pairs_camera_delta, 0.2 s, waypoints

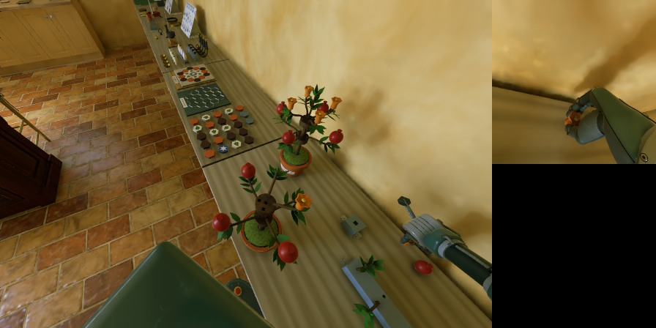R 612 291 673, 1 61 79, 100 -3 2, 11, tips 15 31 124, 24 56 126, 7 58 125, -10 42 57, -22 42 51. Base. Camera 1594, 0 -61 -79

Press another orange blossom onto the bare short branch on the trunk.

position x=-46 y=-29 z=-22 rotation rx=+0.0 ry=-1.3 rz=-1.5 grip=-11 thumb thumb_x=+2 thumb_y=+12 thumb_z=-3 index index_x=-2 index_y=-7 index_z=-2 middle middle_x=-1 middle_y=-4 middle_z=-1 ring ring_x=-1 ring_y=+0 ring_z=+0 little little_x=+0 little_y=+0 little_z=+0 | base forward=+0 left=+0 turn_left=+0.0
